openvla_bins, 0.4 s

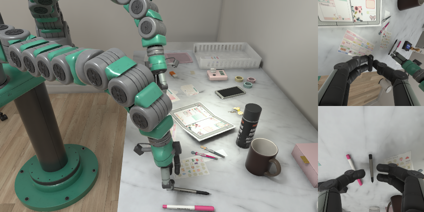R 41 210 687, 25 84 49, 17 -53 83, 22, tips 0 -20 130, 12 19 130, -12 19 130. L 9 -27 839, 13 99 7, 31 2 -95, 7, tips 0 11 145, 12 -13 147, -12 -13 146. Camera 1364, 1 -82 -58

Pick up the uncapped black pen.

130 131 131 128 128 128 45 128 128 128 128 128 128 128 128 128 128 125 129 126 124 132 0 128 128 128 128 128 128 128 128 128
